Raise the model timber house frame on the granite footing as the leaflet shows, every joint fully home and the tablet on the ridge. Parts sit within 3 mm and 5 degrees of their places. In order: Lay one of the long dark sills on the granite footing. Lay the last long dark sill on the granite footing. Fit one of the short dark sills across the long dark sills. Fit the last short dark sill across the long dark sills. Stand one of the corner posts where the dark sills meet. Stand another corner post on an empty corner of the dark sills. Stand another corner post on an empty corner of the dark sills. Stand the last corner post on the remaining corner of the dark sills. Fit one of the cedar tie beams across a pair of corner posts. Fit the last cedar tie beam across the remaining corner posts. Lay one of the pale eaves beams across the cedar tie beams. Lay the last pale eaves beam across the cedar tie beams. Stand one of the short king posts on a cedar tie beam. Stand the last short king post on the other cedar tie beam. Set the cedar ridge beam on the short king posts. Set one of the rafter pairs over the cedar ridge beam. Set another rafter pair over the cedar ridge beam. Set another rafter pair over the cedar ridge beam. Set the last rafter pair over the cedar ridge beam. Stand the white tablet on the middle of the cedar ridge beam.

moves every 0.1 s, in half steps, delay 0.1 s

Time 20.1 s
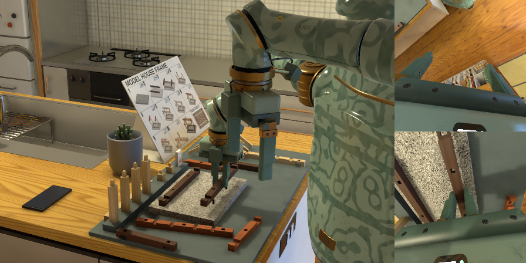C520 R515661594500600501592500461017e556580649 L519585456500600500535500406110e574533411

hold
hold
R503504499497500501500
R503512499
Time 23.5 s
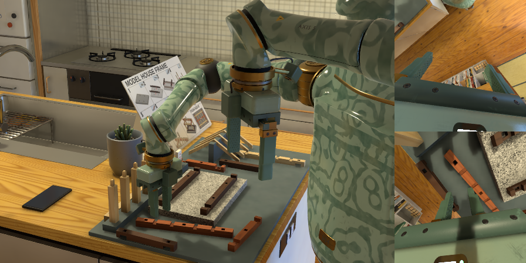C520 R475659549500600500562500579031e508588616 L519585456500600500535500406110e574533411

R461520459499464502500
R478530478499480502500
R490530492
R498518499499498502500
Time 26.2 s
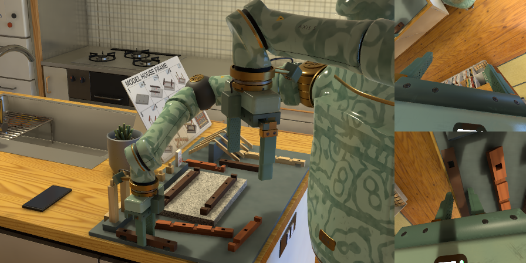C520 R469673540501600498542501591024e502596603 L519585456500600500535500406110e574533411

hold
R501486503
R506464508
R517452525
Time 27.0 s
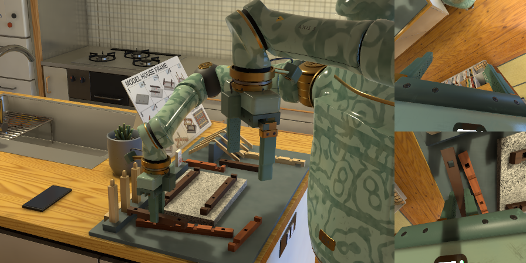C520 R476662552500600498541502591017e507590615 L519585456500600500535500406110e574533410

R561470593503498499500
R556476588
R549484577
R537500558501498498500
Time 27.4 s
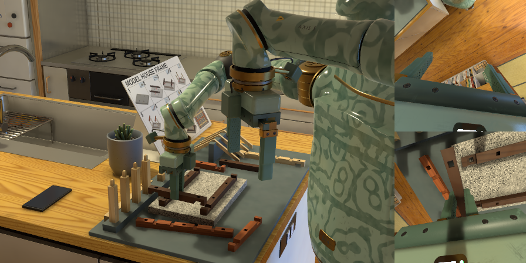C520 R488657571499600499540501591017e522586632 L519585456500600500535500406110e574533410

R522522533
R508528513
R502516505
hold
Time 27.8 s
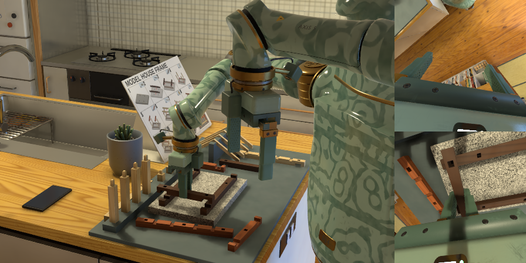C520 R491660577500600500540500592017e529586637 L519585456500600500535500406110e574533410

R502500501
hold
R501504498
R502510494
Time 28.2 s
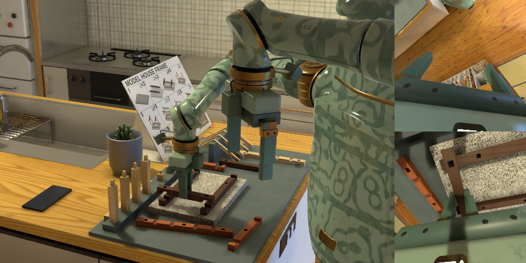C520 R492660577500600499540501592017e529586637 L519585456500600500535500406110e574533411

R502516494
R501518496
R501518498
R500516500
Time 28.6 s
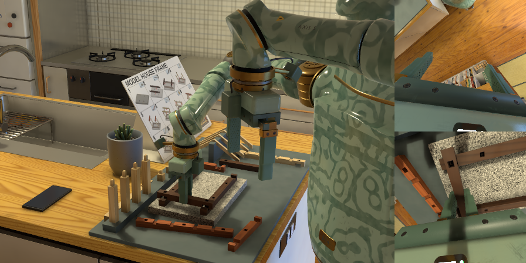C520 R492664576500600499540501592017e528587637 L519585456500600500535500406110e574533411

R499510502
hold
hold
hold
R500504500
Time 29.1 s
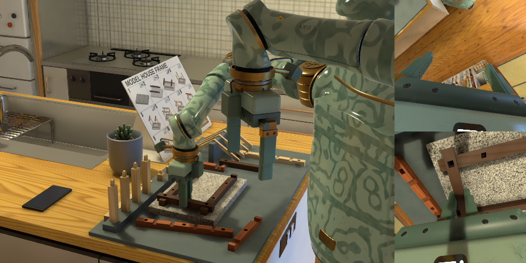C520 R492666577500600499540501592017e528587636 L519585456500600500535500406110e574533411

R500508500
R502510501
R503508499
hold
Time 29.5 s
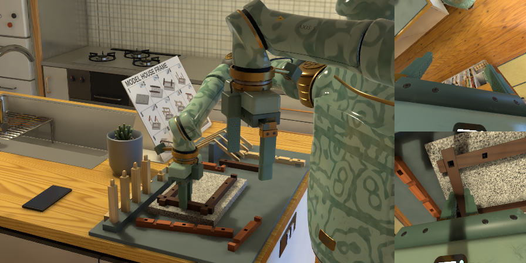C520 R491668577500600499540501592017e527588636 L519585456500600500535500406110e574533411

R503502499
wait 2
R503502499500500500514
hold
R500500500
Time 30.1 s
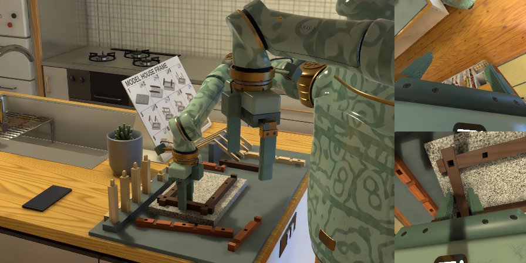C520 R492668577500600499540501592031e527588636 L519585456500600500535500406110e574533411

hold
R500496500
R503476503
R509458512
R520458533
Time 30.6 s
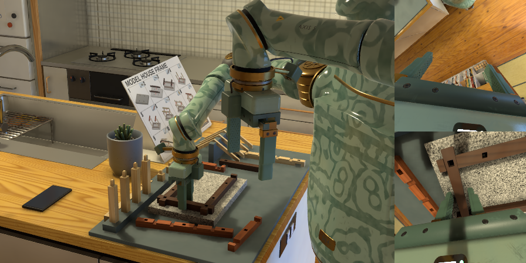C520 R492666577500600499540501592031e528587636 L519585456500600500535500406110e574533411

R535472552
R546486573
R554496587
R558500595e605474539
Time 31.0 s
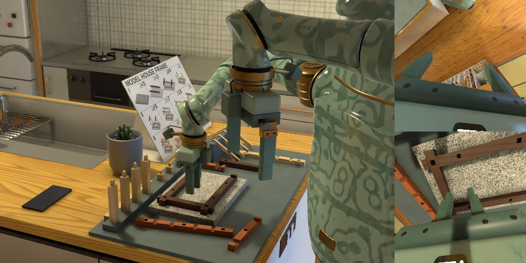C520 R498660587499600499540501592031e540583643 L519585456500600500535500406110e574533411

R557500592e606478529
R557500592498500499500e608478519
R559502593e608474512
R557500592e602478504
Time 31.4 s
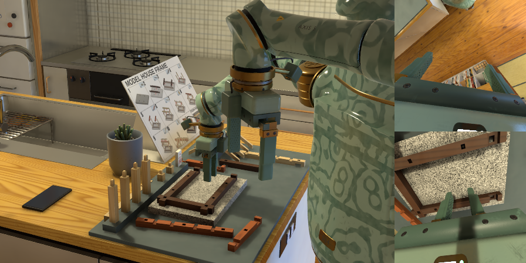C520 R510660607500600499539501592031e563577650 L519585456500600500535500406110e574533411

R556500594e599482496
R557502592e593488490
R555500591e588492486
R554500593
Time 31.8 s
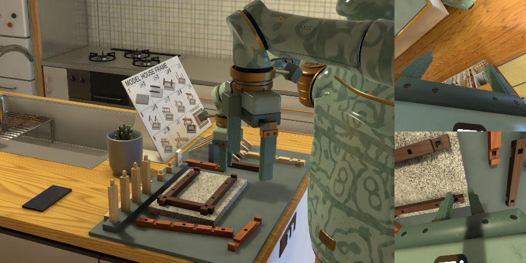C520 R520660624500600499539501592031e584574649 L519585456500600500535500406110e574533411

R556502589500500500500
R550506581
R542512568e538510488
R525526545
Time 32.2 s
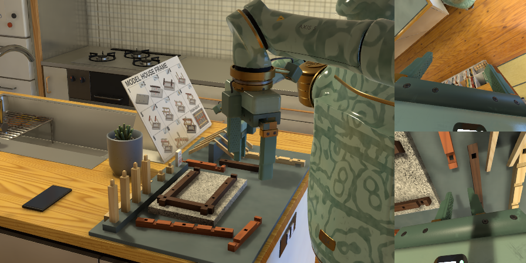C520 R533660645500600499539501592031e598572646 L519585456500600500535500406110e574533411

R514534522
R504526508
hold
hold
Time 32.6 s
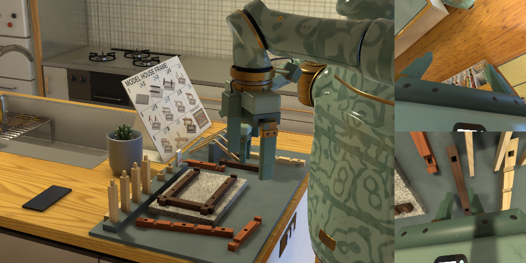C520 R536666652500600499539501592031e600576645 L519585457500600500535500406110e574533410

R501498498
hold
hold
R499504504
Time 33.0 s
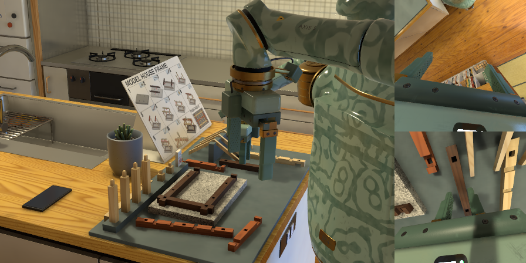C520 R536666652500600500539500592031e600576645 L519585456500600500535500406110e574533410

R499510508501500498500
R500516506
R499520502
R500520500
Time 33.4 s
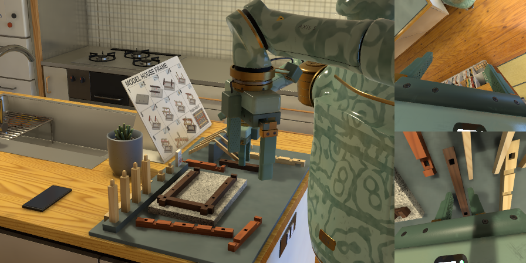C520 R536668653501600500539500592031e599577646 L519585456500600500535500406110e574533411

R500518500
R500510500
hold
hold
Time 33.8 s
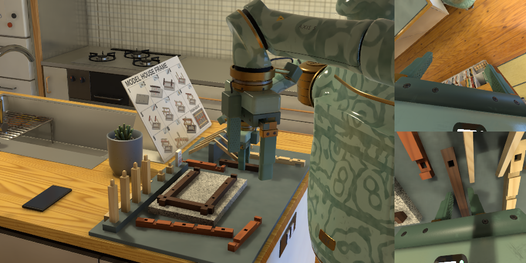C520 R536672653501600500539500592031e597578646 L519585456500600500535500406110e574533411

hold
hold
R502500501500500500469
hold
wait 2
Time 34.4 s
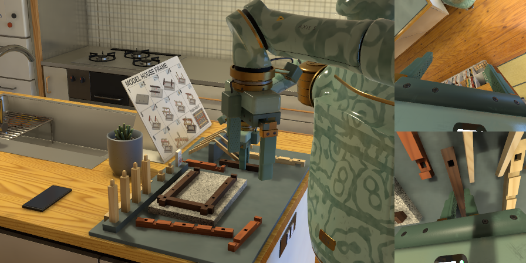C520 R536672653501600500539500592017e598578646 L519585456500600500535500406110e574533410

R499488497e503500499
R496466494e508490496
R485454482e498480499
R469456462e483478505
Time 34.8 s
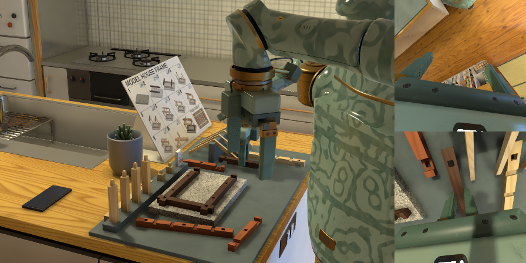C520 R535667652501600500539500592017e599577646 L519585457500600500535500406110e574533411

R452462443e463484510
R440468430e449490514
R435472424e433494515
R433474424e431498514
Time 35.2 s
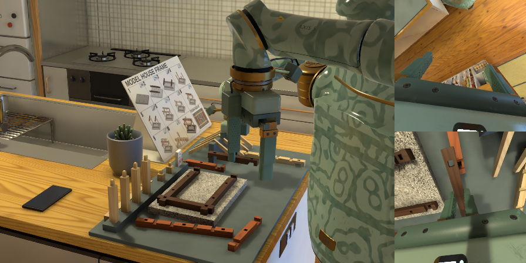C520 R527660642501600500539500592017e592574648 L519585456500600500535500406110e574533411

R442480431e431502510
R451488440e440508507
R465502456e452510504
R480522474
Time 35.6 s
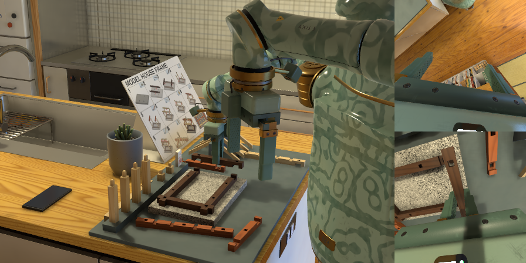C520 R513657625501600500539500592017e578574650 L519585456500600500535500406110e574533411

R491526488
R499516497
hold
hold
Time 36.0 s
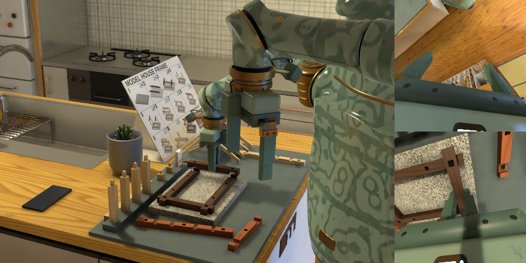C520 R511661623501600499539500592017e572576650 L519585457500600500535500406110e574533411

R500498500
hold
hold
R500498500
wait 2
R500500500
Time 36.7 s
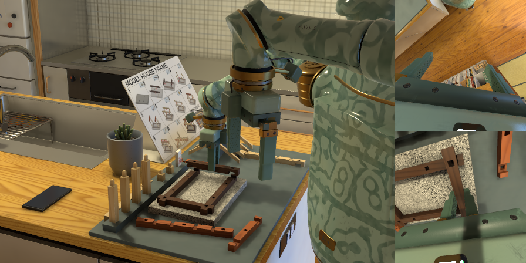C520 R511661623500600499539501592017e572576650 L519585456500600500535500406110e574533411

hold
R501500498
R501504498502500501500
R501510498
R500516500
R502518501
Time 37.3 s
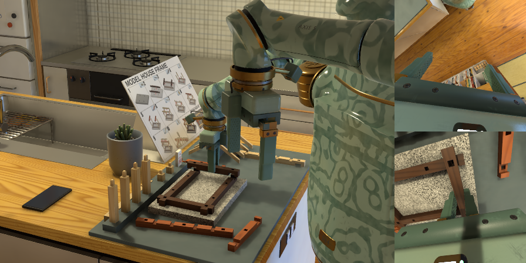C520 R511662623500600500539500592017e571576650 L519585456500600500535500406110e574533411

R502516501
R500514500
R500508500
hold
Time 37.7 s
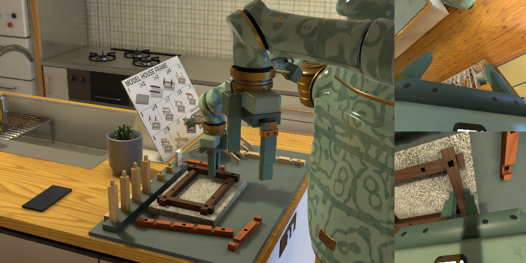C520 R511665623500600500539500592017e570576650 L519585456500600500535500406110e574533411

hold
R500500500
hold
hold
